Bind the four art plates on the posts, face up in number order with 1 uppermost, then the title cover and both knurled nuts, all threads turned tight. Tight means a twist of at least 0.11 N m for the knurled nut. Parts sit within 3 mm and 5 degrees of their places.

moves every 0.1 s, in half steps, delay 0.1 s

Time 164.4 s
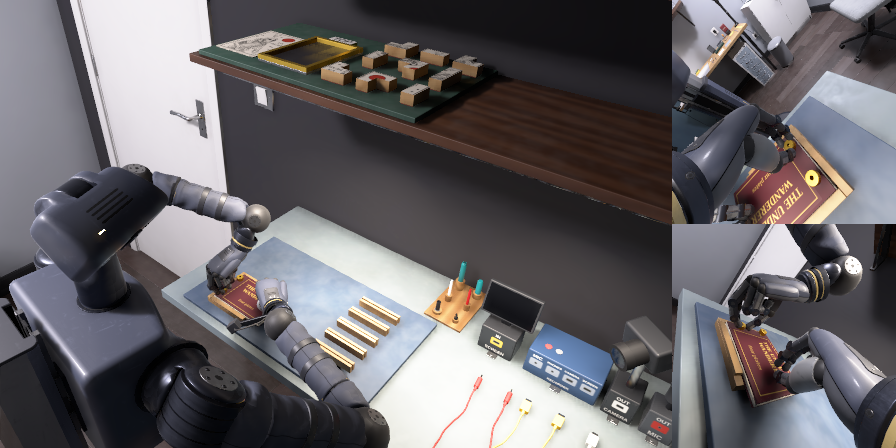C535 R459737505486584553478445581003t516538624i523556626m506556625r490540566l478539559e519715395 L431738518500600500583500556010t517467624i524440626m505444625r489457556l478458550e380667533

L499502501500484500500t500503500i500496500m500497500
L500500500500458500500t499505500i500495500m500492500r500501501l500501501
L500500500500434500500t499505500m501492500r500501502l501503503
L500500503500414500500t499502500m501495500r500500505l500501504e448504501
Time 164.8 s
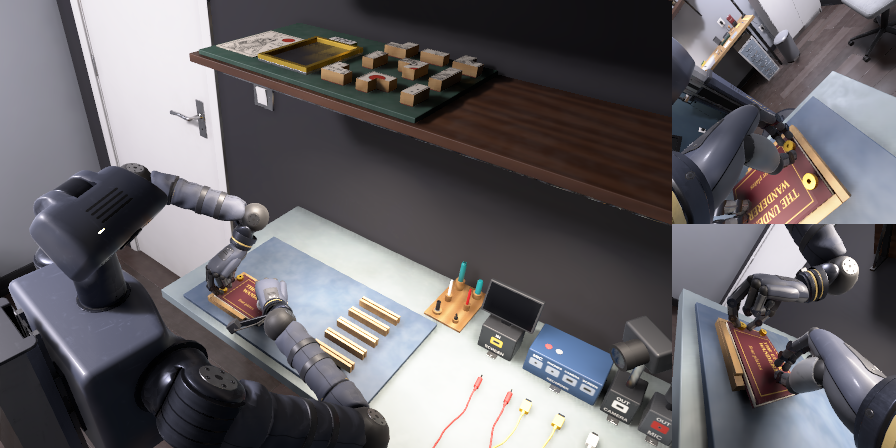C535 R459737505486584553478445581003t515538624i523556626m506556625r490540566l478539559e519715395 L430738518500600500574500567018t517471625i524436626m505439625r489458556l478459551e378667533

Rt499490502 L500502503499402499500t499499500i499500500r500501504l501501503
L500500500499400499500r500501507l501500506
L500500500499404499500t499499500e422498490
L500500500500416500500r500501504
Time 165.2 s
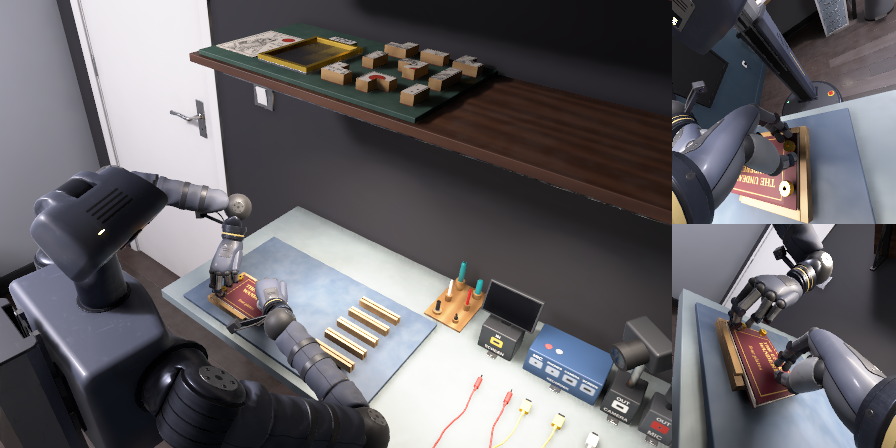C535 R459737505486584553478445581003t515538624i523556626m506556625r490540566l478539559e519715395 L430738518500600500514500599023t516472625i524434626m506434625r490459561l478461555e364668532

L500500500500438500500t499494500i500506500m500505500r500500502l500500502
Rt500491502
L501500501499496499500t500494500i500507500m500505500
Lt500500499i500507500m500505500
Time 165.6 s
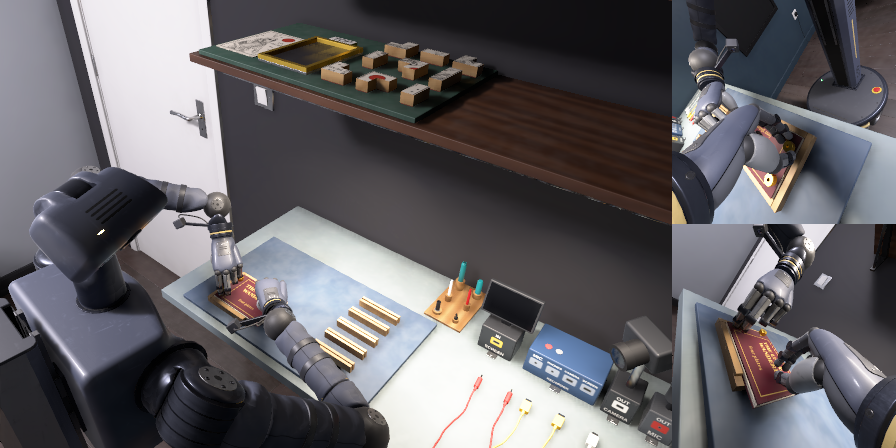C535 R459737505486584553478445581004t515538624i523556626m506556625r490540566l478539559e519715395 L430738518500600500469500595016t515469625i524439626m506438625r490460566l478461560e353668530

L500500500500502500500i500503500m500505500
L500500500i500501499m500506500
Lt501491498i499505498m500502498l501500499
Lt502483496i499509497m500505497r500500497l501500497
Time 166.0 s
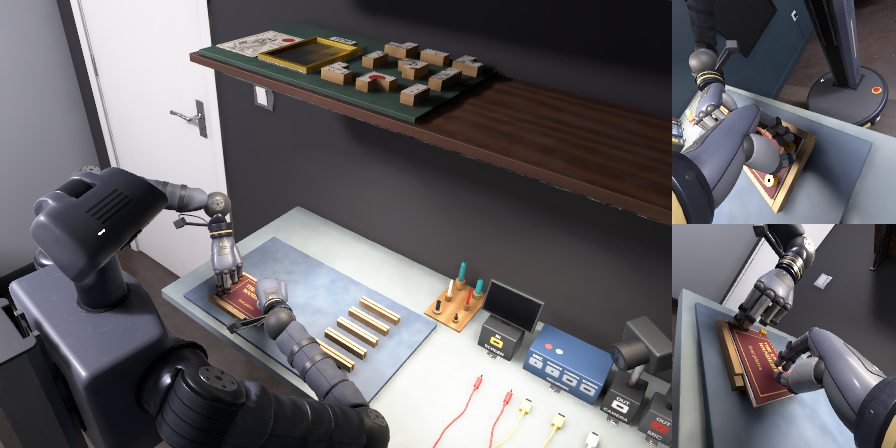C535 R459737505486584553478445581003t515538624i523556626m506556625r490540566l478539559e519715395 L430738518500600500470500596013t515470624i524442626m506442626r490459566l478461560e353668530

Lt502482495i498510497m500506496
Lr500500497
Lr500500497l501499497
hold
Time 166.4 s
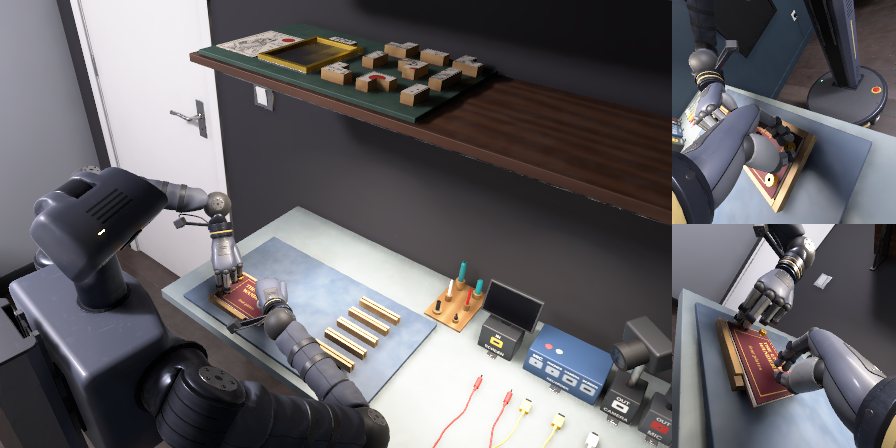C535 R459737505486584553478445581003t515538624i523556626m506556625r490540566l478539559e519715395 L430738518500600500470500596010t515467624i524442626m507441625r490460563l479461557e353668530

Lr500500497
L500502500500512500500r500499497l500500498
L500502500500538500500
L501502501500562500500r500499497l500500498
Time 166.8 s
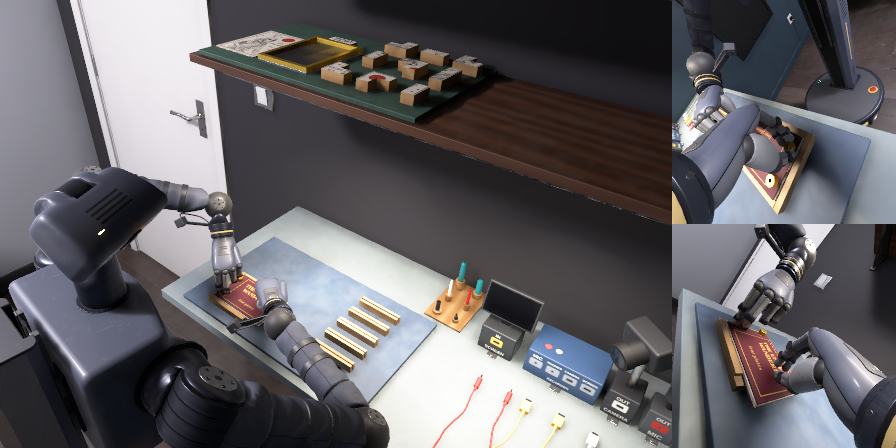C535 R459737505486584553478445581003t515538624i523556626m506556625r490540566l478539559e519715395 L430738518500600500477500597010t515467624i524442626m507442625r490459559l479460554e354668530

L501502501500580500500m499506497l500499498e570496513
L500502500500592500500t499482494i498511496m499506497r500499498
L500502500501596501500t497481493i498513495m500506497
L499500501501592501500t494479493i497515495m500506497r500499499l500499499e565494503
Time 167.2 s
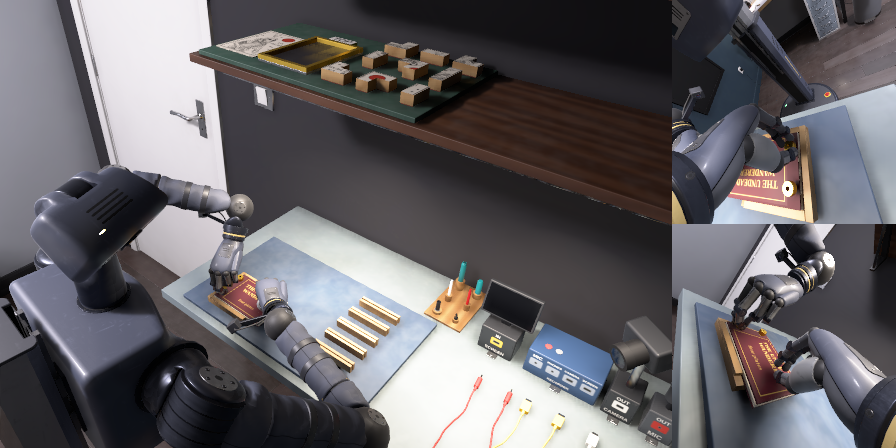C535 R459737505486584553478445581003t516538624i523556626m506556625r490540566l478539559e519715395 L431738518501600500538500592009t521467624i524441626m505444624r490458557l478459552e368668533

L499500501500580503500i497515494
L496500502499560501500t493480493i496516494m500504498
Rt498491502 L496500502500530500500t491481493i496518493
hold
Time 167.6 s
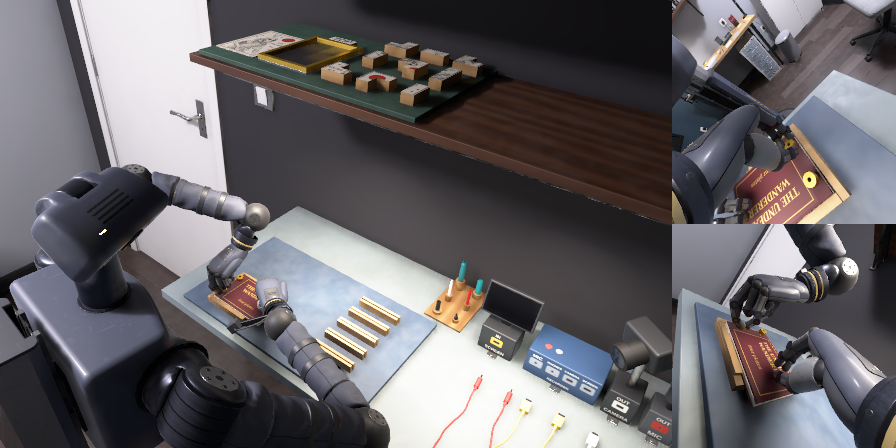C535 R459738505486584553478445581003t516538624i523556626m506556625r490540566l478539559e519715395 L431738518500600499579500561007t523465624i525440627m505447623r490458556l478458551e379667533

Lt489481492m501501499
L496500502500500500500
Rt498490502
hold
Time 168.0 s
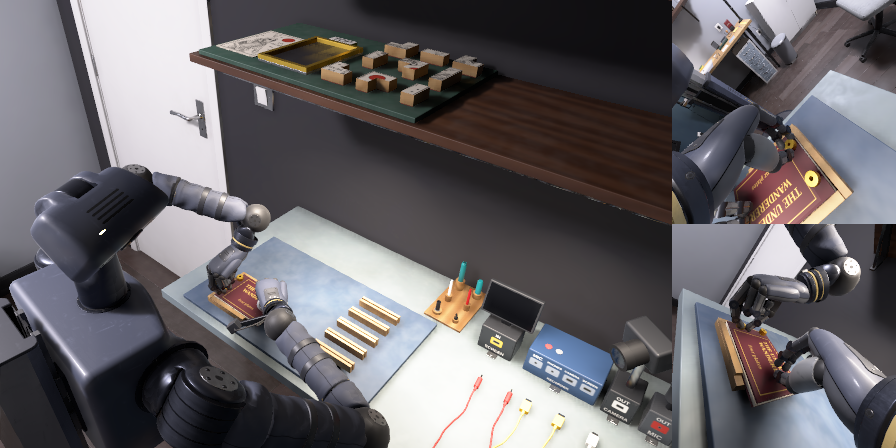C535 R459738505486584553478445581003t516538624i523556626m506556625r490540566l478539559e519715395 L431738518500600500580500560005t510464623i526441627m506447623r490458556l478458551e380667533

Rt497490502 L499500501500500500500t506483495i495519493m500501500
Lt510490497i496514495m500504498
L504504504
Lt509490497m499508496
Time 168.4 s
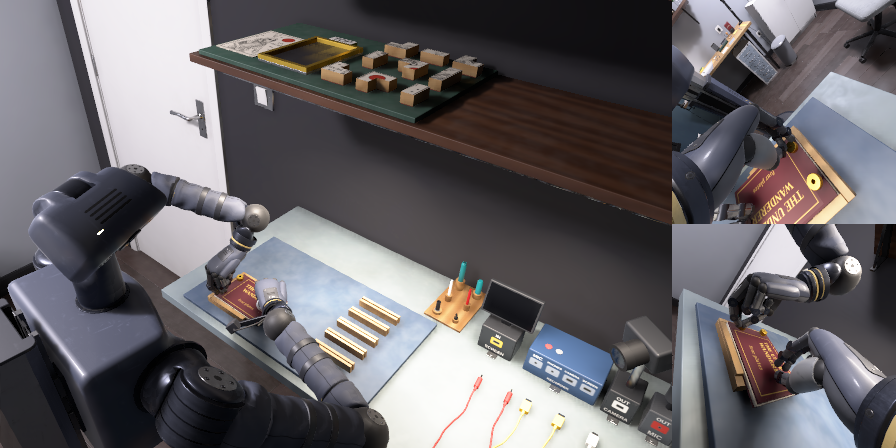C535 R459738504486584553478445581003t515538624i523556626m506556625r490540566l478539559e519715395 L430738517500600499581501559000t508454620i526444626m506445624r490458556l478458551e379667533

Lt509491497i496514495
Rt499490502
Lt509492498i496513495m500508496
L502504507501502499500t508501500i498505497m500501498r500501502l500501501
Lt506514503i499495499m501493500r500502507l501502505
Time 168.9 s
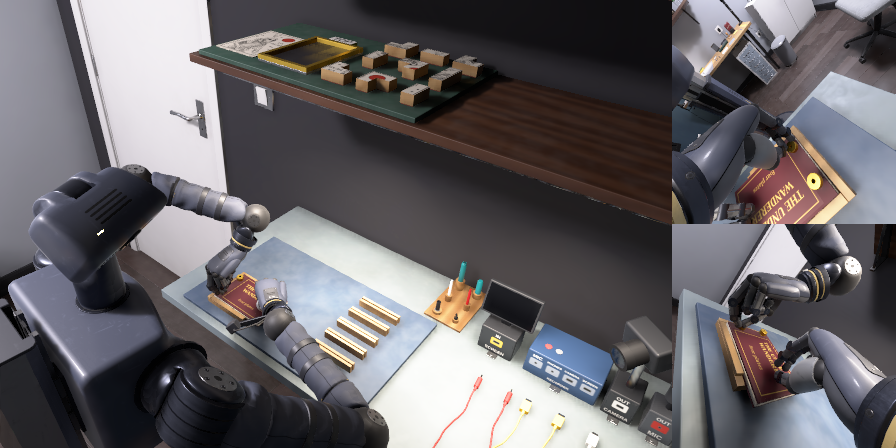C535 R459738504486584553478445581003t515538624i523556626m506556625r490540566l478539559e519715395 L430738517500600499581501559000t508453620i525443627m505444625r490458556l478458551e380667533

L502504507503496500500t505519504i500490500m501489501r500502506l501502508
L502502507503492500500t506521505i500491499
Lt508521505i499494499m500495501r500500502l500501504
Lt508514503i499499499r500500502
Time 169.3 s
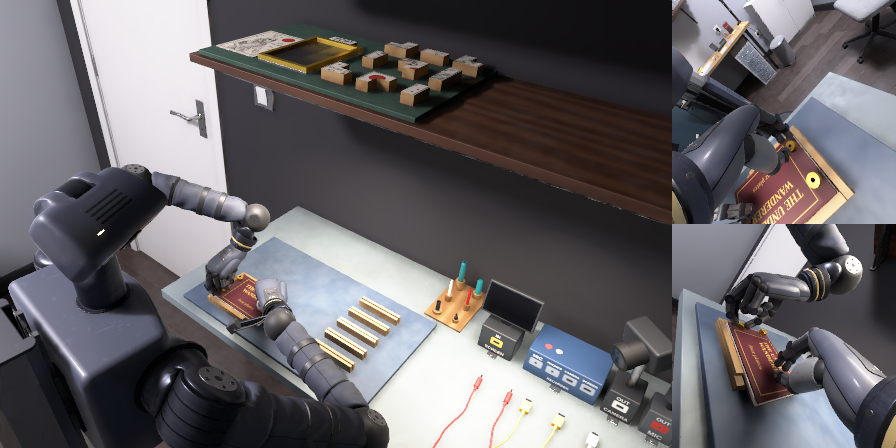C535 R459738504486584553478445581003t515538624i523556626m506556625r490540566l478539559e519715395 L430738518500600500581500559017t511467622i525435626m506435625r490460562l479460558e379667533

Lt502501501m500501500r500500502
Rt499490503 Lt499496500r500500502
Lt498494500r500500502
hold
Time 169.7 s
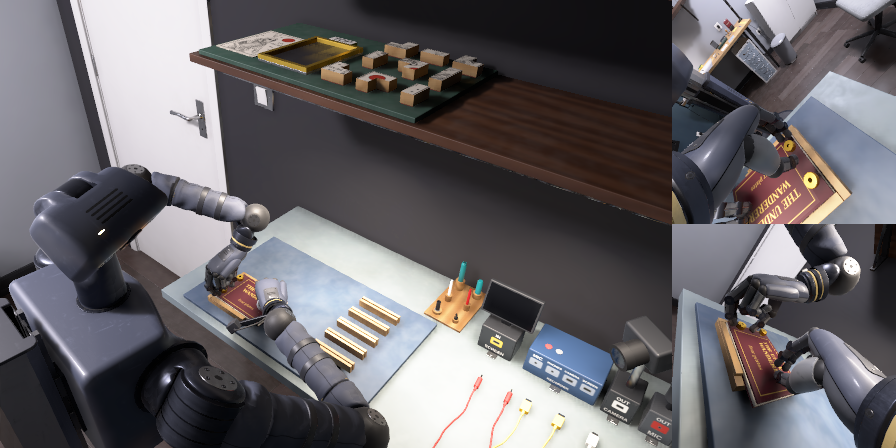C535 R459737505486584553478445581003t515538624i523556626m506556625r490540566l478539559e519715395 L430738518500600500580500560027t516476625i524434625m506434626r490460565l478461559e379667533

Rt499490502 Lt500498500
hold
L500494500500494500500
L501478501499482501500
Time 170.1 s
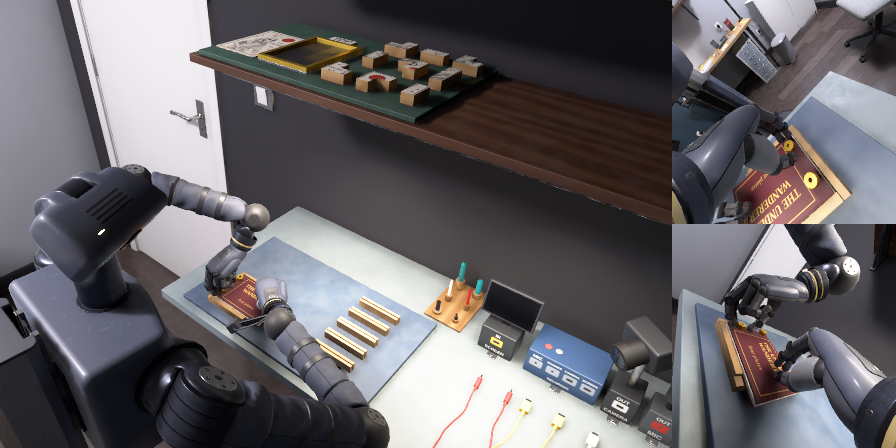C535 R459737504486584553478445581003t515538625i523556626m506556625r490540566l478539559e519715395 L430738518500600500580500561023t515472625i524434625m506434626r490460566l479461559e379667533

Rt499489501 L503470506500470500500
L509480514500464500500
L515492519500462500500
L518500522500462500500
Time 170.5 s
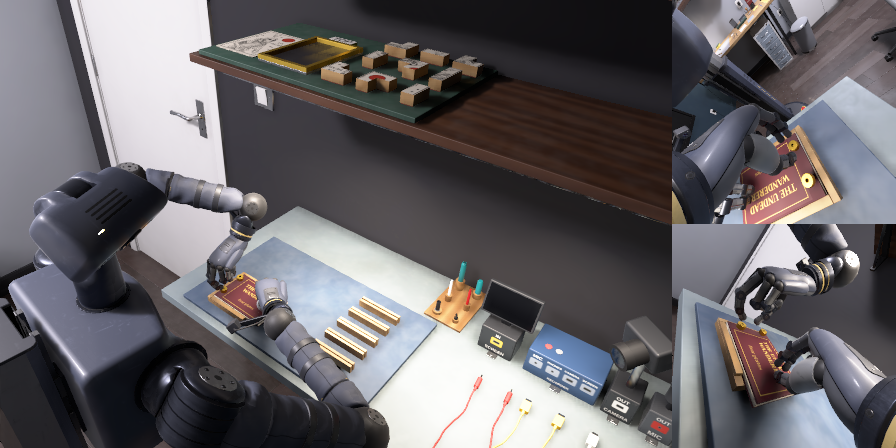C535 R459737505486584553478445581003t515538624i523556626m506556625r490540566l478539559e519715395 L432733520500600500564500577023t515472625i524434625m506434626r490460566l479461559e376666533

L519500523500462500500e496500502
L519500523499462499500e496498502
L519500523499462499500e494502500
L519502523500462500500e494504500
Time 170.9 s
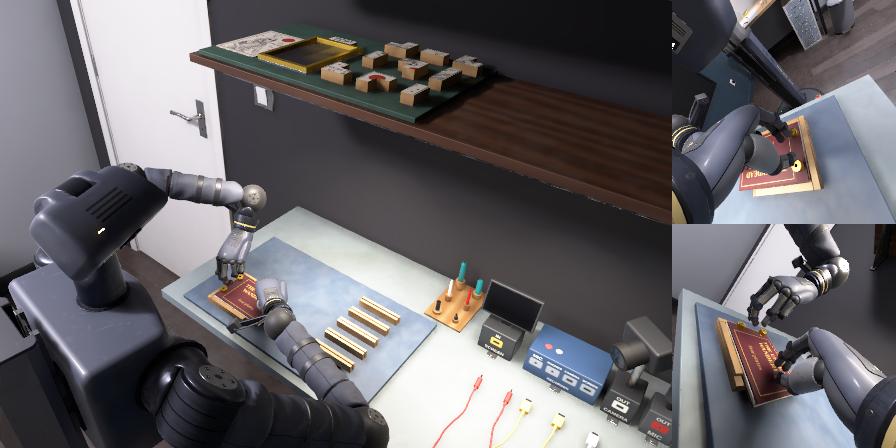C535 R459738505486584553478445581004t515537624i523556626m506556625r490540566l478539559e519715395 L436733525500600500539500592023t515472625i524434625m506434626r490460566l479461559e376666533

Rt499490503 L518502522500462500500e496502502
L515504519500462500500
Rt499491503 L512510516500464500500
L506518508501468499500
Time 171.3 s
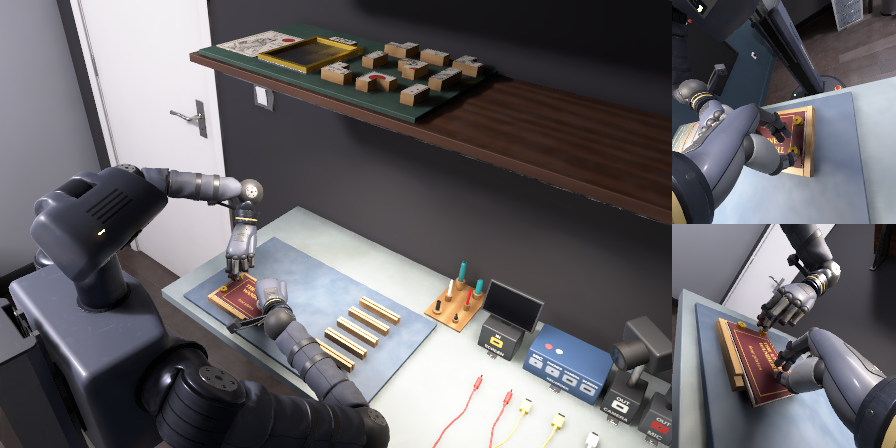C535 R459737505486584553478445581003t515538624i523556626m506556625r490540566l478539559e519715395 L439734529500600500511500599023t515472625i524434625m506434626r490460566l479461559e374667533

L503518503501476499500
L500510500500488500500
Rt499490501
hold
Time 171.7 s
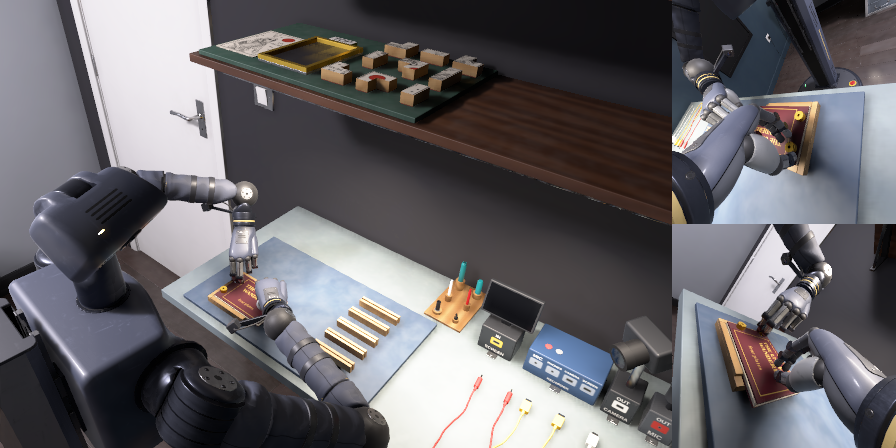C535 R459737504486584553478445581003t515538625i523556626m506556625r490540566l478539559e519715395 L440737530500600500497500600023t515472625i524434625m506434626r490460566l479461559e371669533

hold
hold
hold
L501502501500468500500
L501502501500434500500e442494495
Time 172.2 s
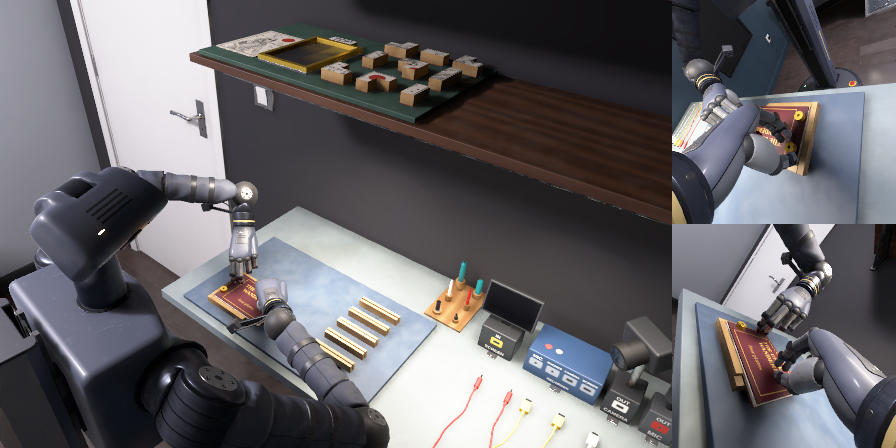C535 R459738505486584553478445581003t515538624i523556626m506556625r490540566l478539559e519715395 L440737530500600500494500600023t515472625i524434625m506434626r490460566l479461559e371669533

L499502501500410500500
L499500501500396500500
L500502500501390499500e406490478
Re499500499 L500502500501394499500e421478476
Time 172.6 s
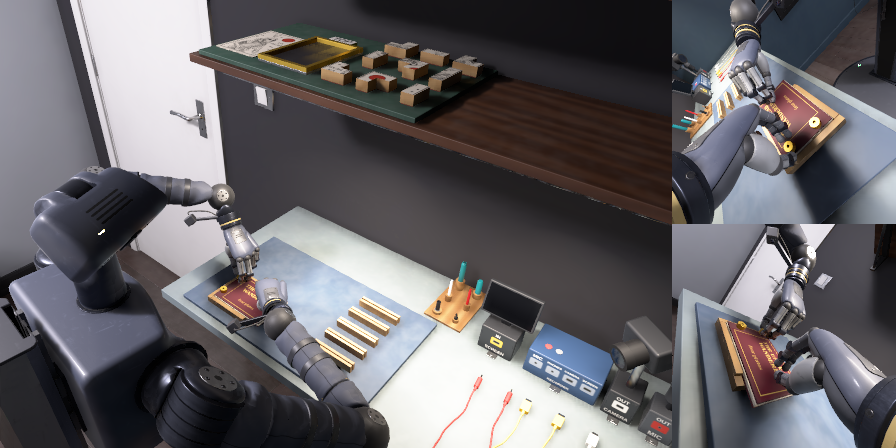C535 R459738505486584553478445581004t515537624i523556626m506556625r490540566l478539559e519715395 L440737530499600500431499572023t515472625i524434625m506434626r490460566l479461559e356668531

L501500499500410497500
Rt499491503 L501500499500428497500
L500502500499436499500e475484488
L500502500500438500500e480492492
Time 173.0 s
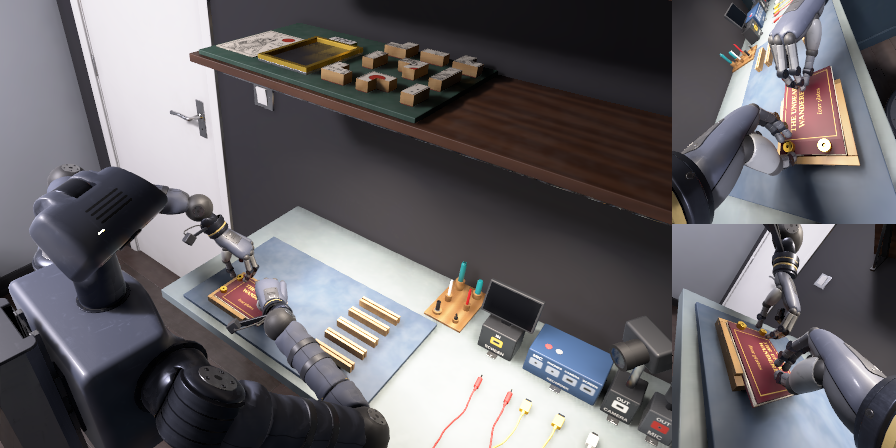C535 R459737505486584553478445581003t515538624i523556626m506556625r490540566l478539559e519715395 L440737530500600500402500518023t515472625i524434625m506434626r490460566l479461559e343665527

L501500499500438500500e486514495
Re497504497 L501502499500436500500e490526496
Re499504499 L501502501500434500500e499532499
L502502504500424500500e513534504
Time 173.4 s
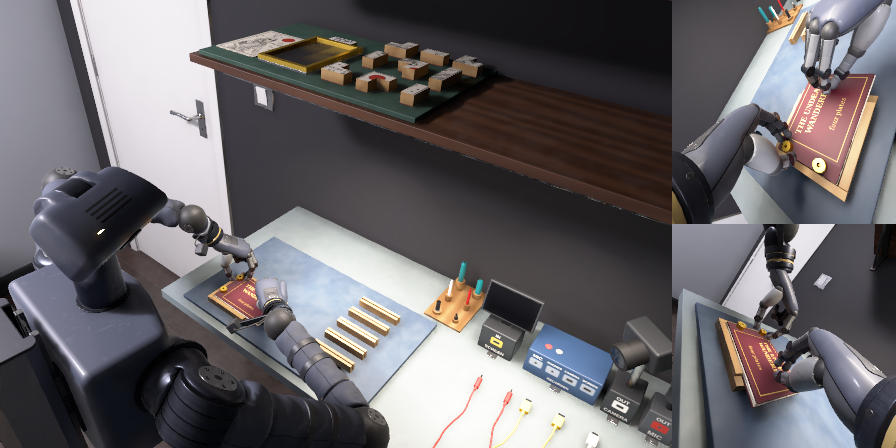C535 R459737504486584553478445581003t515538625i523556626m506556625r490540566l478539559e519715395 L440738529499600500404500471023t515472625i524434625m506434626r490460566l479461559e339666525

L502502504500414500500
Rt499490501 L503500503500404500500
L503500503500396500500
L501502501500398500500
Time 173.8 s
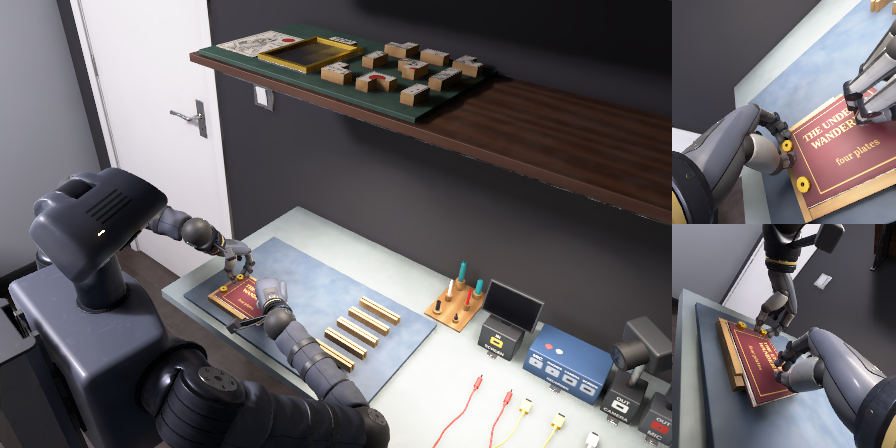C535 R459737504486584553478445581003t515538624i523556626m506556625r490540566l478539559e520715395 L440738530500600499442499418023t515472625i524434625m506434626r490460566l479461559e346672528

L501504501501410501500t500498500i500499501m500502500
L500504500501442501500t500494500i500503501m500506500
L500502500500480503500i500504501e526498505
Lt499494500i500506500m500506500
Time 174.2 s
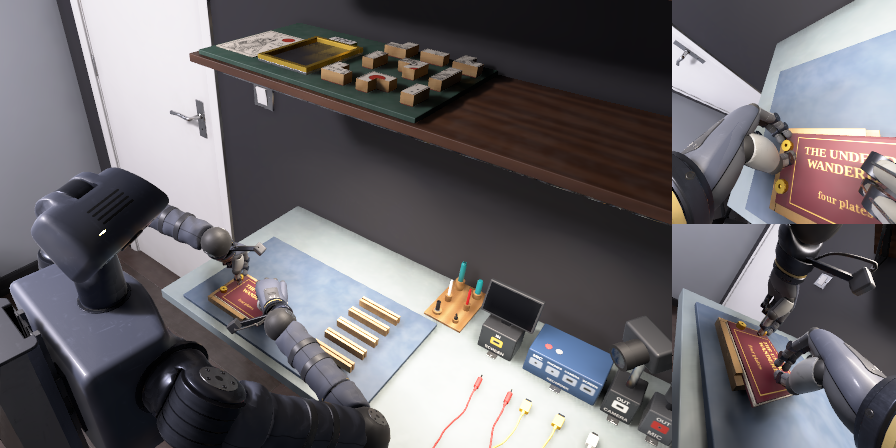C535 R459738505486584553478445581003t516538624i523556626m506556625r490540566l478539559e520715395 L440738530501600500492500400018t516469625i524435626m506438626r490460566l479461559e362677532

L500500500t499499499i500507499m500500499
L500502500500502500500i500507499m500500499
Lt500497499i500502500m500503499
Rt498491503 L500500500t501491498i499502499m500506498r500500499
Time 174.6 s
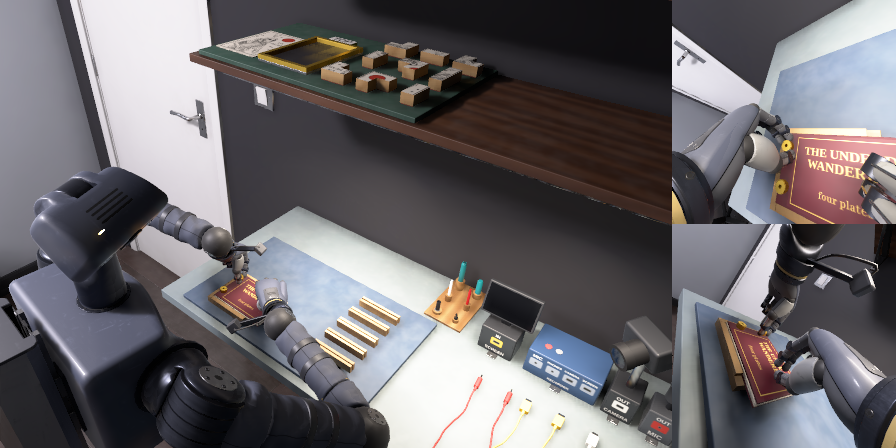C535 R459738505486584553478445581003t515538624i523556626m506556625r490540566l478539559e519715395 L440738530500600500491500400014t515468624i524441626m507438626r490460566l479461559e363676532

Lt501486496i499504498m499508497r500500497l501500497
Lm499507497
Rt499491502 L500500500500520500500t500488497r500500497
L500500500500550500500r500500497l501499497
L500500500500578500500
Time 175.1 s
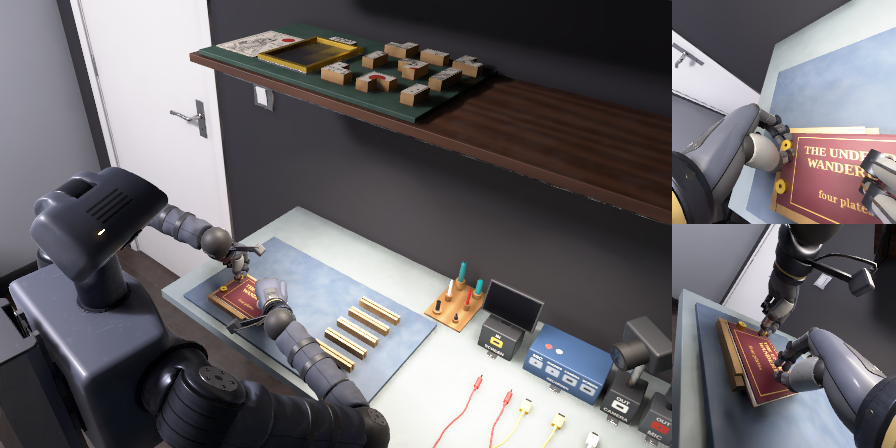C535 R459737504486584553478445581003t515538625i523556626m506556625r490540566l478539559e519715395 L440738530500600500485500401011t516466624i524441625m506439626r490460563l479461557e361676531

L500500500500596500500m500507497r500500497
Rt499490502 L501500501500600500500t500488496i499505498m500508497r500500497l500500498e420476475
L501500501500596500500t500486496i499506498m500509497l500500498e444462481
Re500502497 L500500500499588499500t500485495r500499497l500500498e466456487
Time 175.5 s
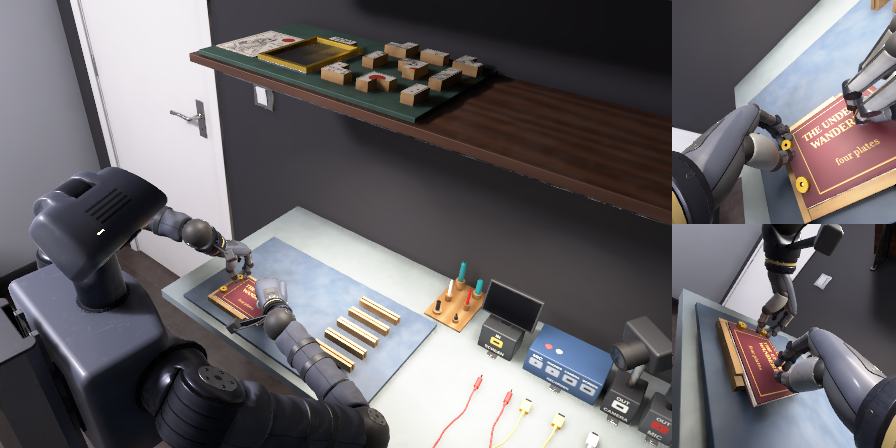C535 R459737504486584553478445581003t515538625i523556626m506556625r490540566l478539559e520715395 L440738530499600500428500431011t516466625i524441625m506439626r491460560l479460554e344672527

Rt499490501e499504499 L501500501499576499500l500499498e484464494
L501500501499566499500m500509496
L501500501500562500500r499499499
L501500501500562500500e514492505
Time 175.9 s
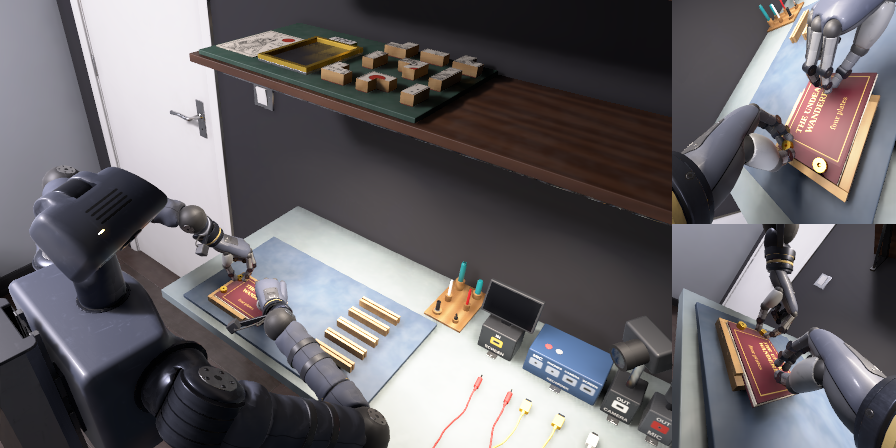C535 R459738504486584553478445581003t515538624i523556626m506556625r490540566l478539559e520715395 L440738530499600500402499482010t516466625i524442625m506440626r491459557l479459551e340665526

L501500501500564500500r499498499l500499500
L503500500500564500500
L503500500500570500500
L503500500500584500500
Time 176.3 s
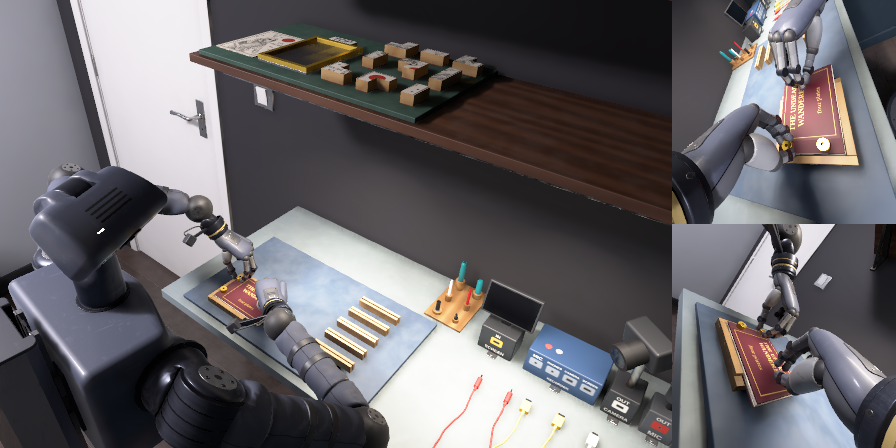C535 R459738505486584553478445581004t515537624i523556626m506556625r490540566l478539559e519715395 L440738530499600500404499528010t516466625i524442625m506440626r490458556l478458551e344665527

L503500500499596499500e568510524
Rt500491503 L503500500499604499500
L504500498500608500500
L503500497500610503500e601504514
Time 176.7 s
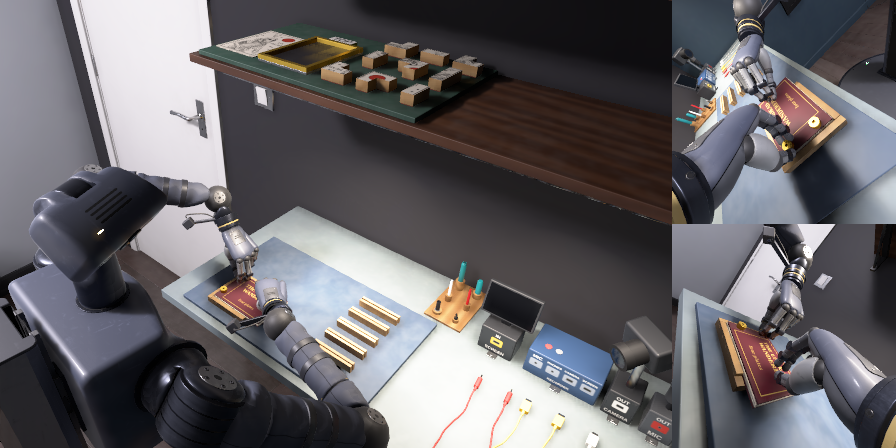C535 R459737505486584553478445581004t515537624i523556626m506556625r490540566l478539559e519715395 L440738530501600500443500582010t516466625i524441625m506440626r490457556l478458551e357667531

Rt500491502 L503500497500610503500
L503500497500610503500e593498502
L501500496500610503500
Rt500491502 L503500497501610501500e576490494
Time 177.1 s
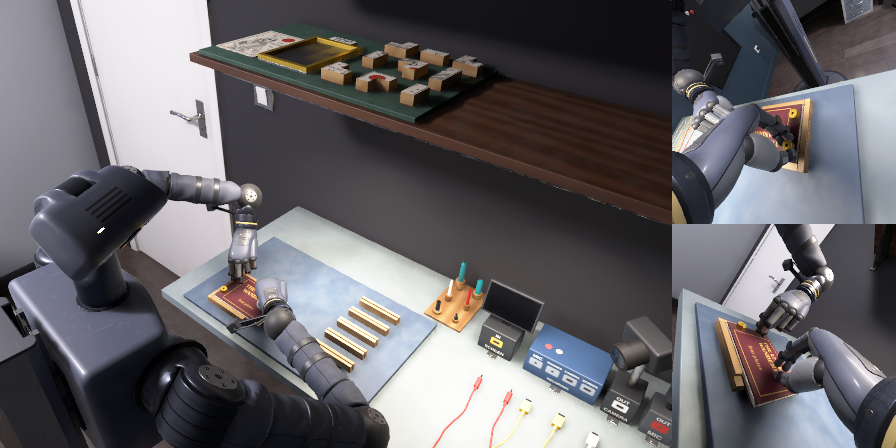C535 R459737505486584553478445581003t515538624i523556626m506556625r490540566l478539559e520715395 L440738530501600500520500598011t517467625i524441625m506441625r490457556l478458551e377668533

L501500499501608501500t498484494m500506497
L500500497500596503500
L500500497502578504500t498489496i499505498m500504498
Rt499491502 L500500497503548503500t499497500i500501500m500502500e520492496
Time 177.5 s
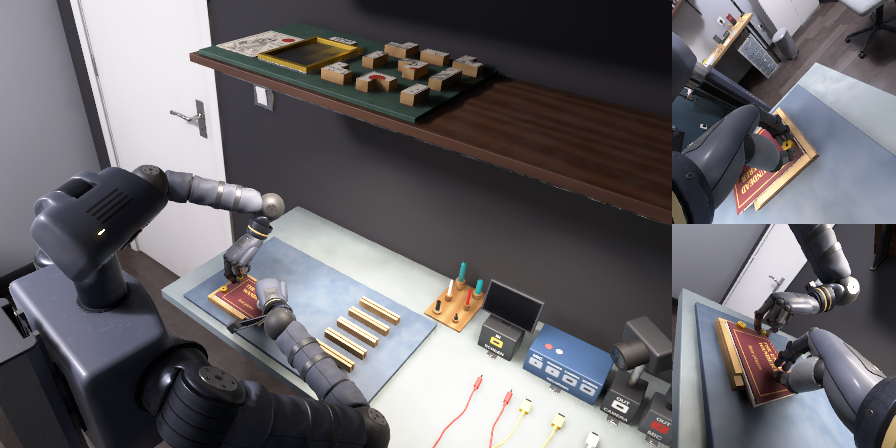C535 R459737505486584553478445581003t516538624i523556626m506556625r490540566l478539559e520715395 L440738530501600499582499557010t517466624i524441625m507441625r490457556l478458551e390667532

L499498499501514501500t500501500i500499500m500499500
L500500500500472500500t500502500i500498500m500498500
L500502500500436500500t500503500i500497500m500497500e482510505
L500500500500410503500t500504500i500496500m500496500r500500501
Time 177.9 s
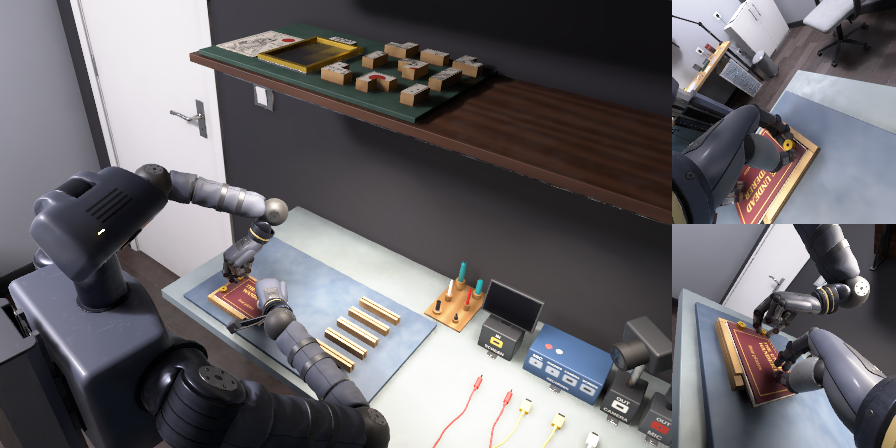C535 R459737504486584553478445581003t515538624i523556626m506556625r490540566l478539559e519715395 L440738530501600500588499547014t517468625i525439625m507439626r490457556l478458551e391666532

L499500501500398500500t499504500i499495500m500496500r500502503l500502504e447508508
L497502503500392500500i499498500r500502506l500501503
Rt498490501 L499500501500390500500t499501500r500501504l501502506e420504505
L499500501499392499500r500500502l501501504
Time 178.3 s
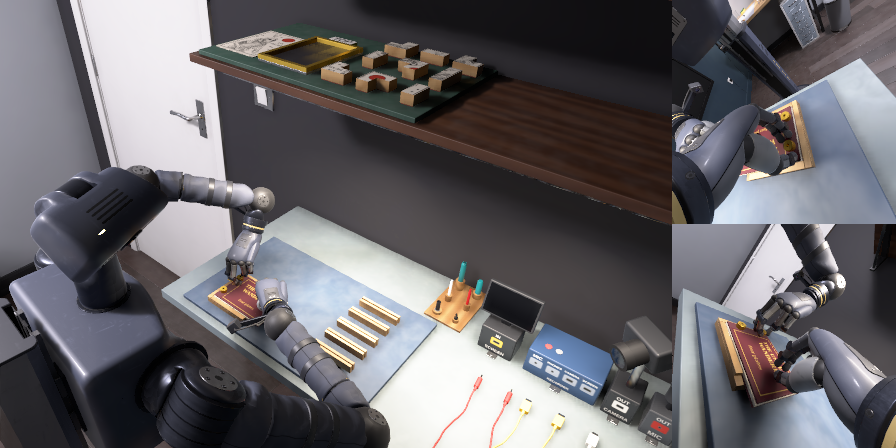C535 R459737504486584553478445581003t515538624i523556626m506556625r490540566l478539559e520715395 L440738530500600500534500594023t516473625i524434625m507435626r490459559l478460554e380668533

L500500500499392499500t499499500r500500502l501501504e404496495
L499500499500390500500r500500502l500500502
L500500500501390499500r500500502l500500502
L500500500501394499500r500500502e407490480
